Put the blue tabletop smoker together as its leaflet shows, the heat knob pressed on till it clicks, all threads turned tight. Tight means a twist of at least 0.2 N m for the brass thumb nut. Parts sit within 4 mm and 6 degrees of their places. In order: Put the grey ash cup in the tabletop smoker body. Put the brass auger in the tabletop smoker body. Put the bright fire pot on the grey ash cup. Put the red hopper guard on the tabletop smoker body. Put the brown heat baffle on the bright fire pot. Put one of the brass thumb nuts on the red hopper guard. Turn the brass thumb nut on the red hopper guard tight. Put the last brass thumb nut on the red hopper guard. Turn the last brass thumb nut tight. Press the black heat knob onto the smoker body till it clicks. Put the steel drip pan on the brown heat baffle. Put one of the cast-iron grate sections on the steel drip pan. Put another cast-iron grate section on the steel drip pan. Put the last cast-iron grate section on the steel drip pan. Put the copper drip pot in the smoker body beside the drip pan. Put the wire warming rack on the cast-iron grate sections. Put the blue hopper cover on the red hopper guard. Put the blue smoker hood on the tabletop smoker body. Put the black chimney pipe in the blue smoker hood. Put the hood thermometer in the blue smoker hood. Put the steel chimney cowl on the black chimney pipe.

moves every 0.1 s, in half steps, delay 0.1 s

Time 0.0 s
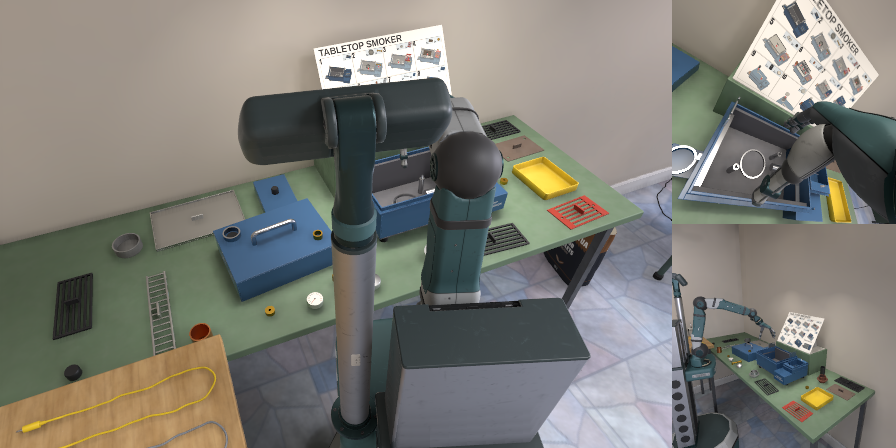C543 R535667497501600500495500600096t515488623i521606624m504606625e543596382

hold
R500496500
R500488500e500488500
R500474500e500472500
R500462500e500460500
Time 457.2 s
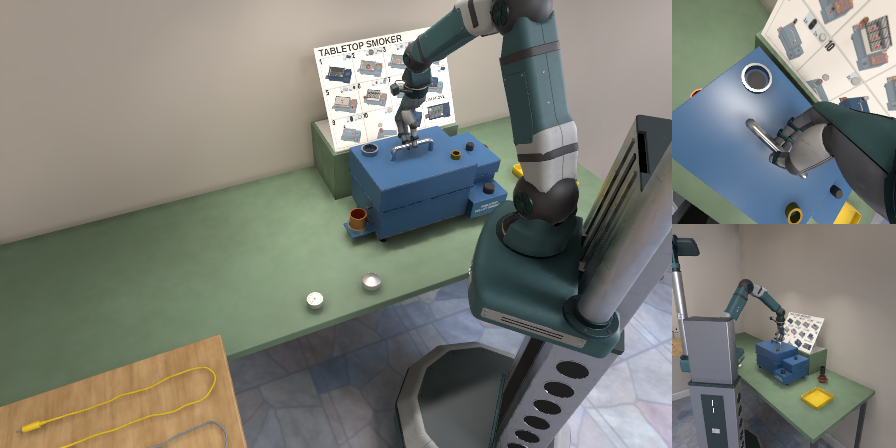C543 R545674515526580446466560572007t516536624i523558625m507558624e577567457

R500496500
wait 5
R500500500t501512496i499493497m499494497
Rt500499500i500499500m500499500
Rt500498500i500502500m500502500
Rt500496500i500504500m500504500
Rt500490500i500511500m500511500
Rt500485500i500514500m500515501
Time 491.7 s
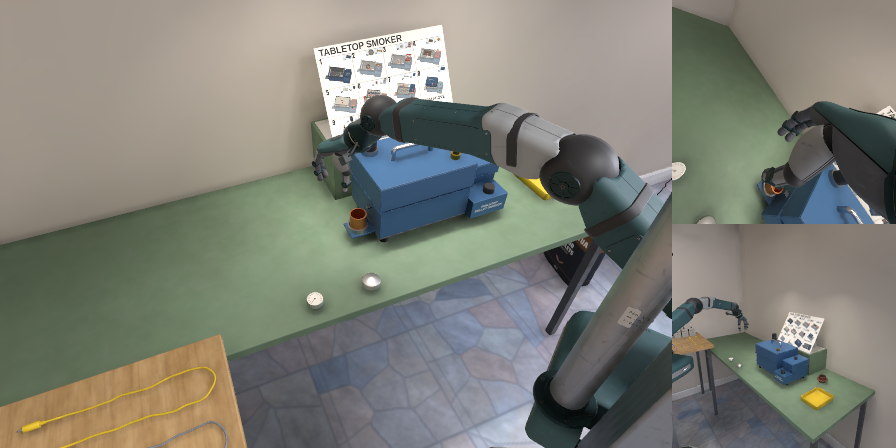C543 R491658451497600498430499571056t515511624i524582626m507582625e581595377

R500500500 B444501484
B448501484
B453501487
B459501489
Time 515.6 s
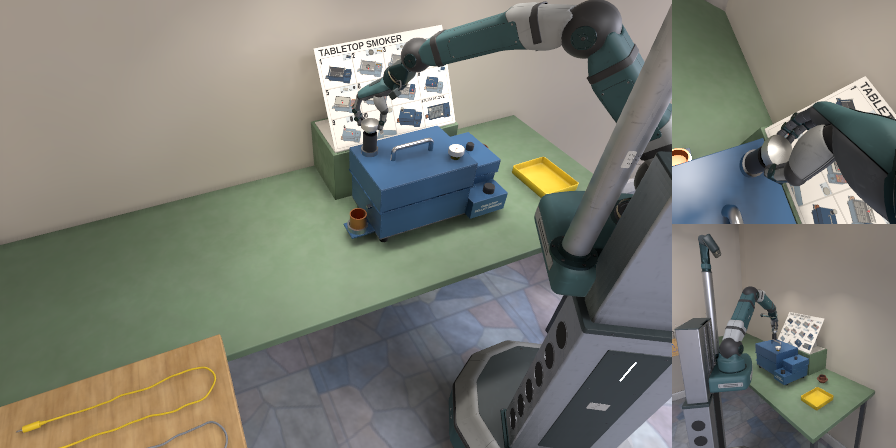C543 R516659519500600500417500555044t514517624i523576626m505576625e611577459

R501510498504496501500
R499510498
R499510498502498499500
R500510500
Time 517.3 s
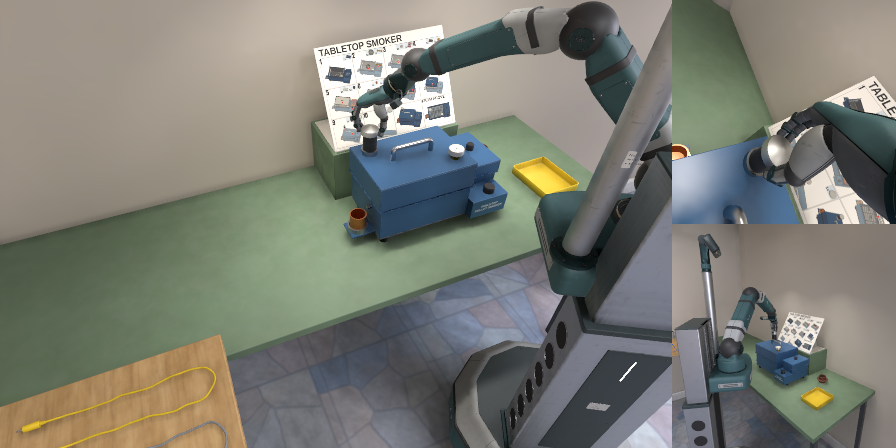C543 R515664518500600503415498553049t514514624i524578626m507579626e610578459

Rt501496500i500505500m500504500
Ri500501500
Rt500501500m500499500
Rt500501500
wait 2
R505478497t500490500i500510500m500509500
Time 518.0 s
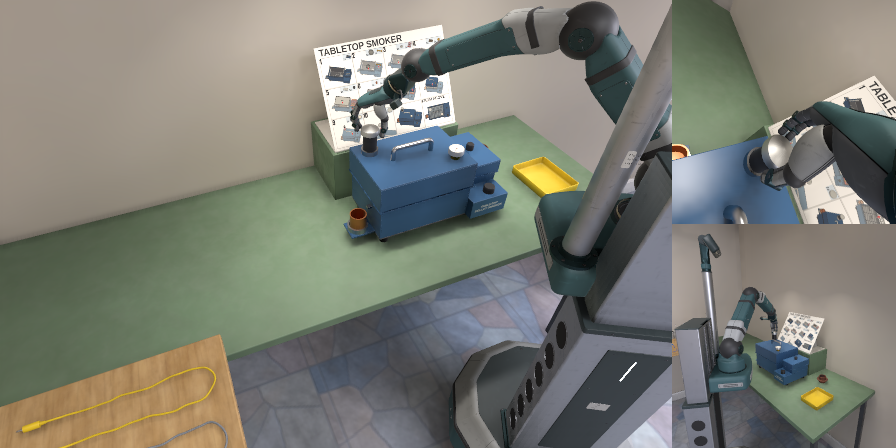C543 R515664518500600503415498553060t515509624i524584626m507585626e610578459

R512456491m500510500
R532446479
R550448469498502501500
R564456459
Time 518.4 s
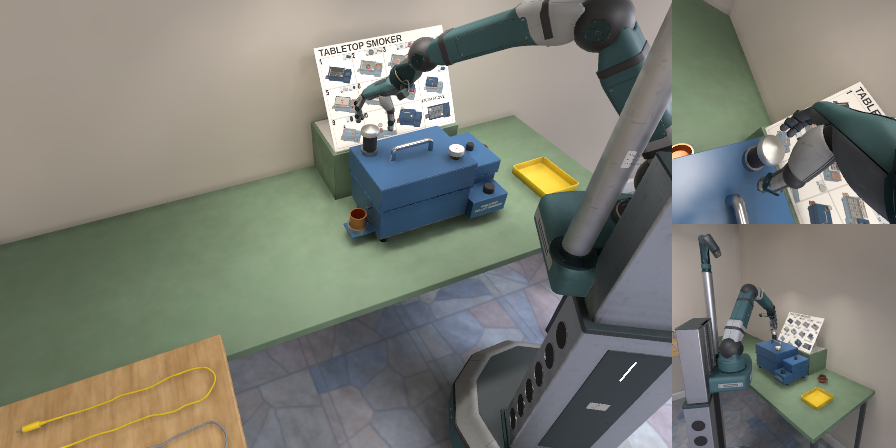C543 R520655515499600503415498553079t515500624i524594626m507594626e615574457

R574466452498502499500
R578474451498502499500
R576476451498502499500
R569478457498502499500
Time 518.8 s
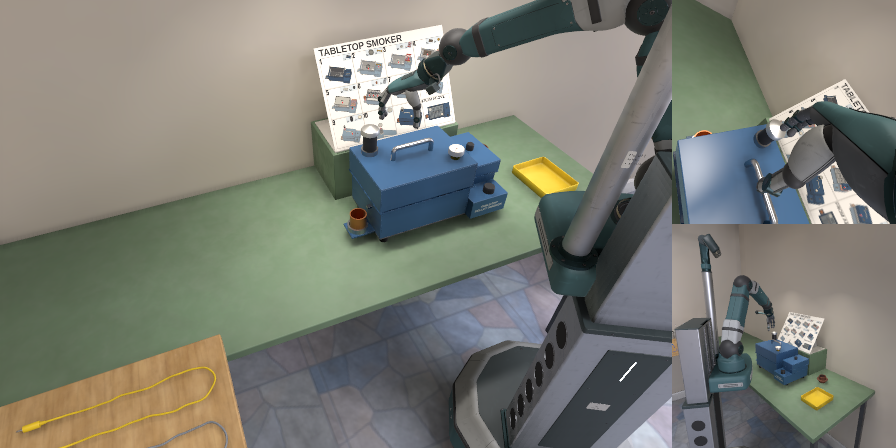C543 R536648505499600502416498555080t515499624i524594626m507594626e629563447

R558482462498502499500
R546486470497502497500
R536490478497502497500
R520494489
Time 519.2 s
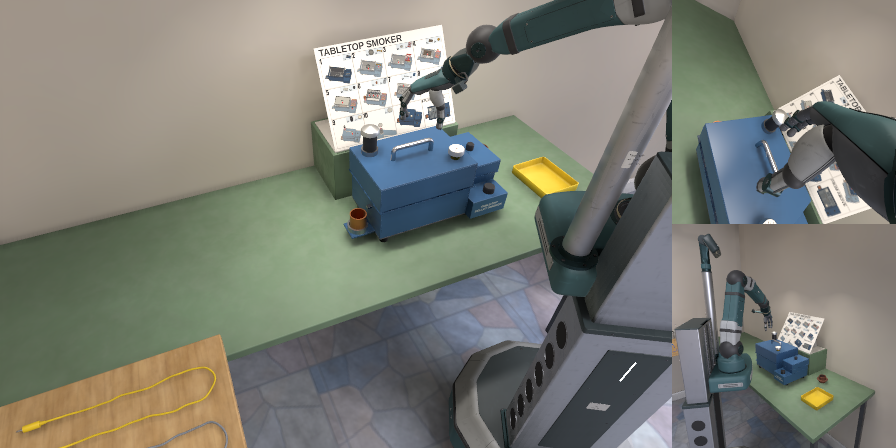C543 R548645498500600501417499556080t515499624i524594626m507594626e640558440

hold
hold
R500500500500500500500
R500500500
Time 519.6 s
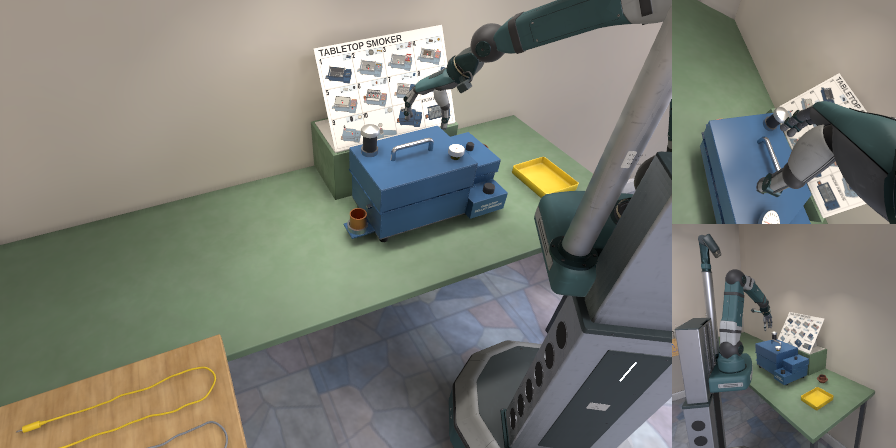C543 R549644497500600500417500556080t515499624i524594626m507594626e643557438

hold
hold
hold
hold
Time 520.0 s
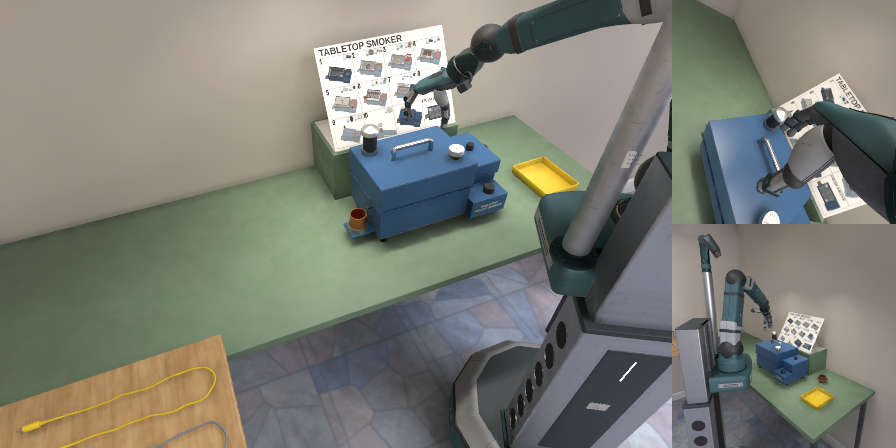C543 R549644497500600500417500556080t515499624i524594626m507594626e643557438

hold
hold
hold
hold
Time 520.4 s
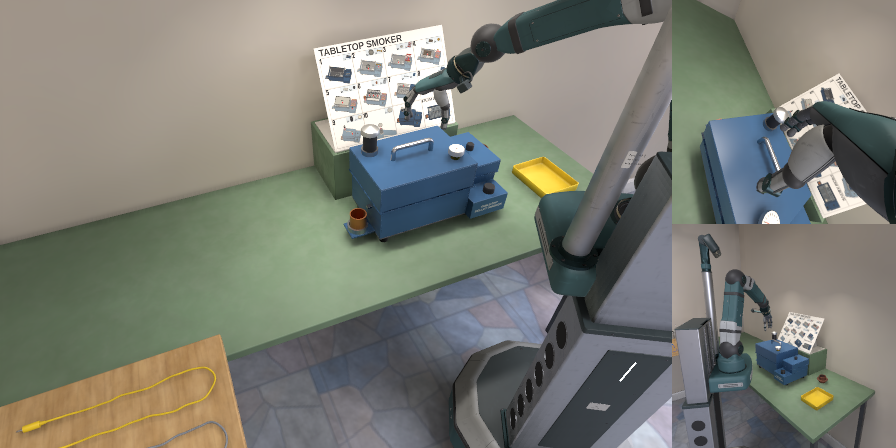C543 R549644497500600500417500556080t515499624i524594626m507594626e643557438

done
